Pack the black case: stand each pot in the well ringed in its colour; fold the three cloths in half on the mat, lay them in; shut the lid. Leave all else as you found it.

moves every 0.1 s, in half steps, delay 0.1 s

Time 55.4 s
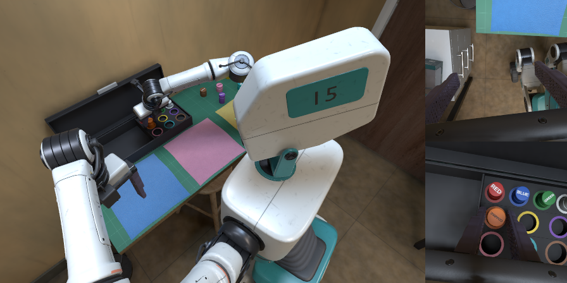C552 R432700429471591531573500568035e524629425 L446647304500600500560500580128e478598239

hold
R500486500
R503470501
R510458509
R520456521500500500508
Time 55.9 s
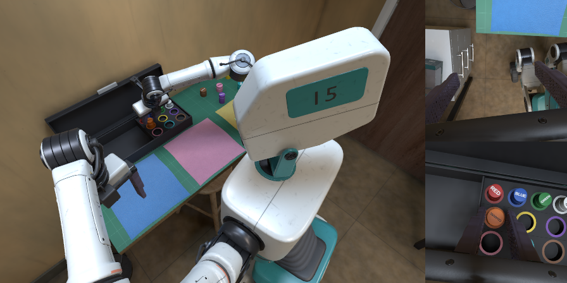C552 R433696429471591531573500568035e525627425 L446647304500600500560500580128e478598239

R537468540
R554486560
R562496570
R564500569e564490546
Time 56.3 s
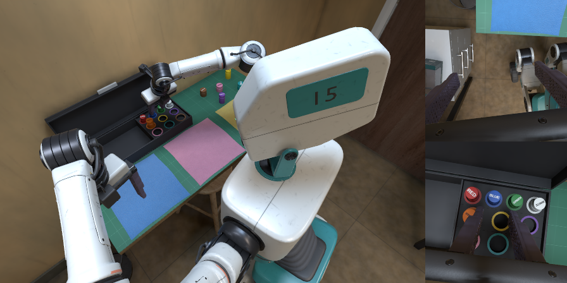C552 R442690439471591531573500568043e533624431 L446647304500600500560500580128e478598239

R564500569
R566500568
R564500571
R564500571
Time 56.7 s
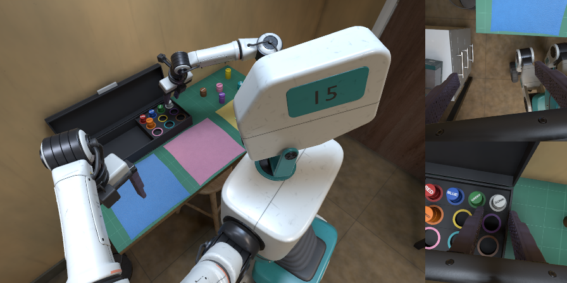C552 R456690454471591531573501568043e548623441 L446647304500600500560500580128e478598239

R564502569
R564502569
R564500569e561506517
R564498571
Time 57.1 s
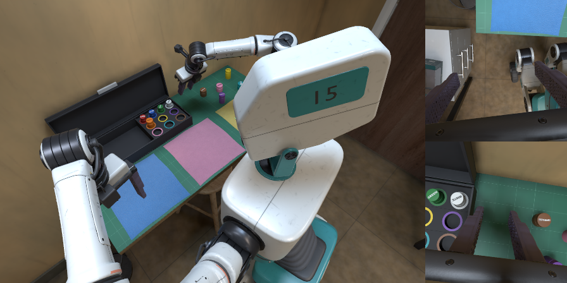C552 R470690469471591531573501568043e563626448 L446647304500600500560500580128e478598239

R566500568
R566500568
R564500569
R564500569
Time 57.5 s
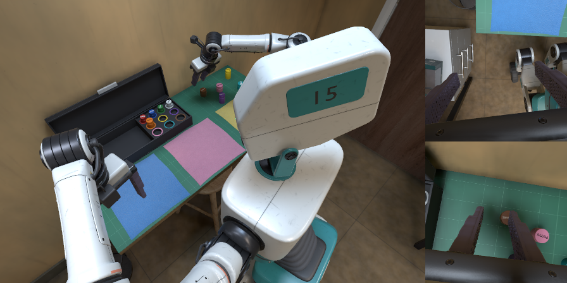C552 R484690485471591531573501568043e576628451 L446647304500600500560500580128e478598239

R564500571
R564500571
R564500569e536512500
R564502569e532510500
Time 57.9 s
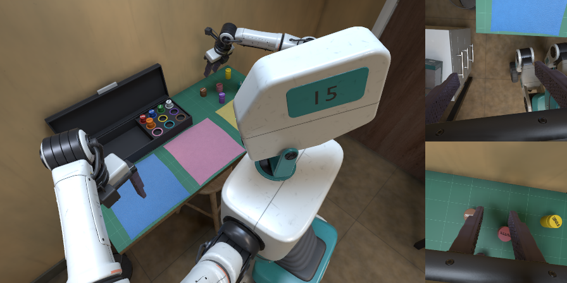C552 R498690500471591531573501568043e586633452 L446647304500600500560500580128e478598239

R564500569
R564502569
R561510568
R557522561
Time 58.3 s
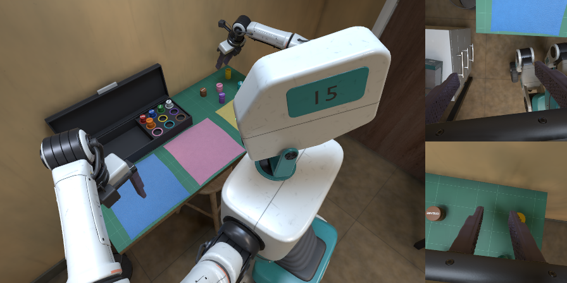C552 R512690515471591531573501568043e593636452 L446647304500600500560500580128e478598239

R537544540
R517562518
R504562505
R501550502
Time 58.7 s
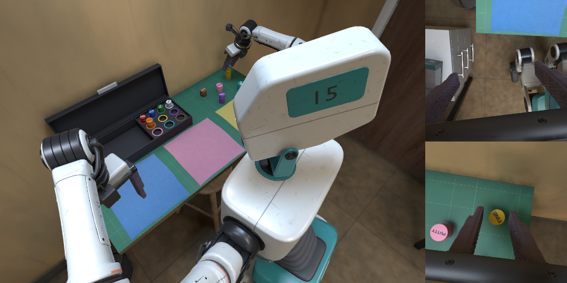C552 R518701523471591531573500568043e595641453 L446647304500600500560500580128e478598239

R500534500
R500522500
R500510500
hold
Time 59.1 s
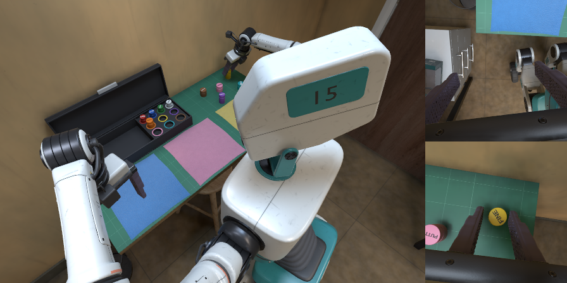C552 R518707523471591531573500568043e595643453 L446647304500600500560500580128e478598239

hold
R500500500500500500480
hold
hold
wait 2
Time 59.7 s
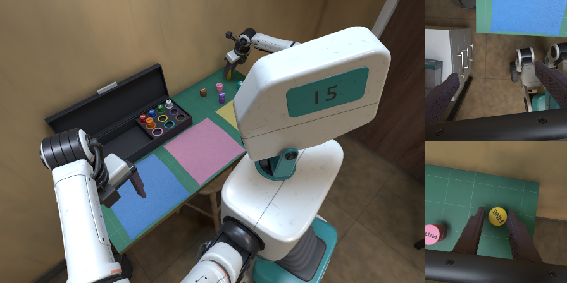C552 R518708523471591531573500568029e596643453 L446647304500600500560500580128e478598239

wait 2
R499500498500500500493
R499500498500500500504
R500500500
hold
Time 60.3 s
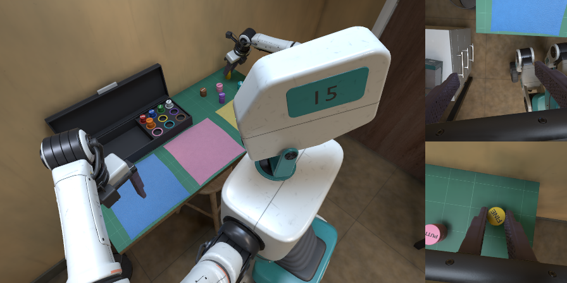C552 R518708522471590531573500568029e596643453 L446647304500600500560500580128e478598239

hold
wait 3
R500486500
R500470500e496484499
R500452500
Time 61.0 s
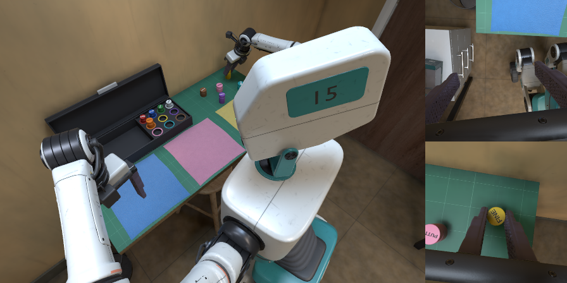C552 R518707522471591531573500568029e596643453 L446647304500600500560500580128e478598239

R498438501
R497424497
R492418490
R473436469
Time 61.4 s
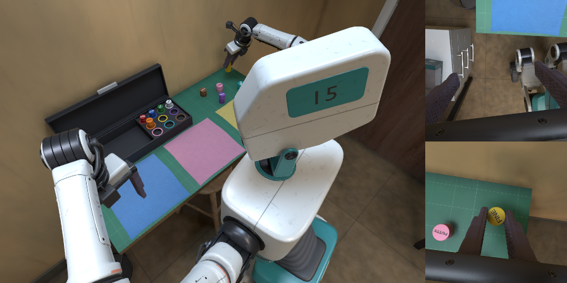C552 R518694522471590531573500568029e595639453 L446647304500600500560500580128e478598239

R450462447
R439486434
R438496430e480482498
R437500428e476480498
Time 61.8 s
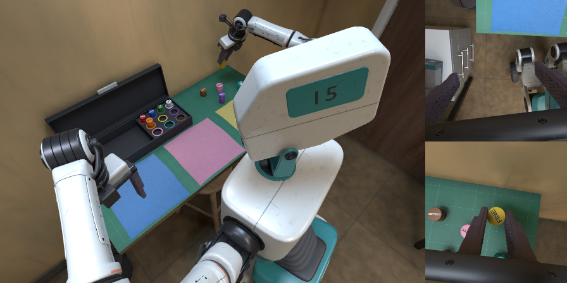C552 R509684512471590531573500568029e592634452 L446647304500600500560500580128e478598239

R436500429e470480498
R436500429e463480498
R436500429
R437500428
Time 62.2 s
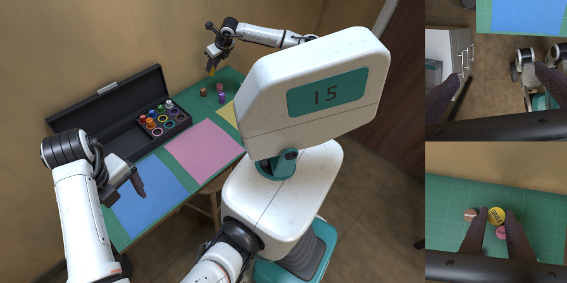C552 R495684497471591531573500568029e585630451 L446647304500600500560500580128e478598239

R438500430
R436500431
R436500429
R436500429e442478484
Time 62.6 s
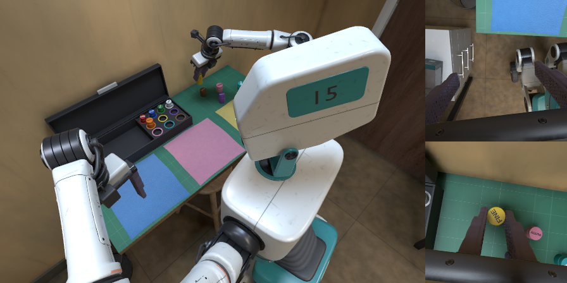C552 R481684481471591531573500568029e575626450 L446647304500600500560500580128e478598239

R437498428e440476480
R437498428
R436500429
R436500431
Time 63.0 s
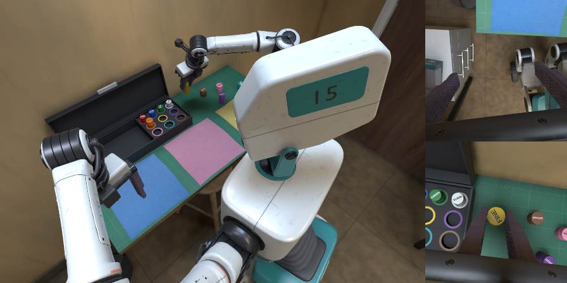C552 R468684466471591531573500568029e562622446 L446647304500600500560500580128e478598239

R436500429
R436500429
R438502430
R445512438
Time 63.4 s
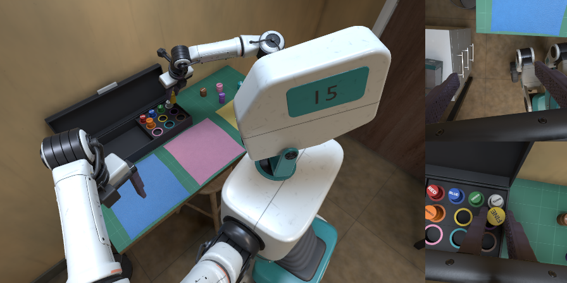C552 R454684450472591531573500568029e547621439 L446647304500600500560500580128e478598239

R455522450e453502467
R473534469
R487540487
R497534497
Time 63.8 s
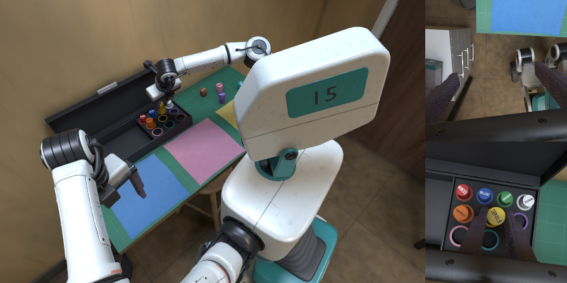C552 R444689439472591531573500568029e537621433 L446647304500600500560500580128e478598239

R500522500500500500500
R500510500
hold
hold
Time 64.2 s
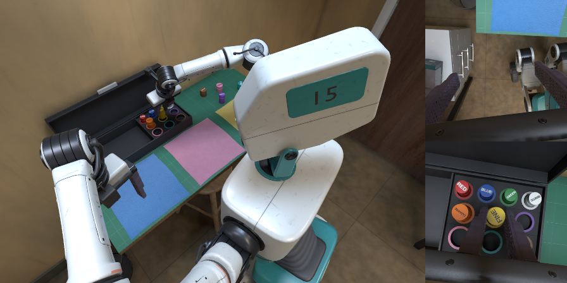C552 R444694439471591531573500568029e536624433 L446647304500600500560500580128e478598239

hold
R500504500
R502508499
R503514501
R501516502
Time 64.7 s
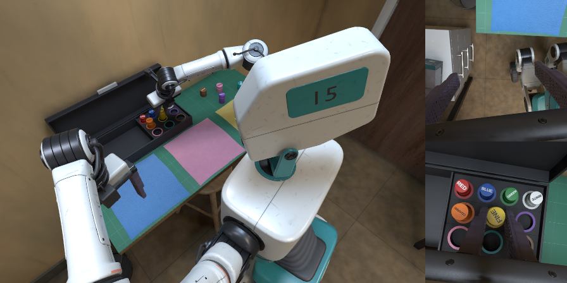C552 R444695439471591531573500568029e536624434 L446647304500600500560500580128e478598239

R500516500
R500516500
R500514500
R500510500
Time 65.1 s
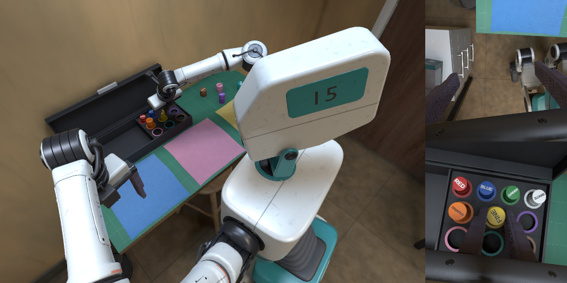C552 R444699439471591531573500568029e536625434 L446647304500600500560500580128e478598239

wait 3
R500500500500500500510
R500500500500500500505
hold
hold
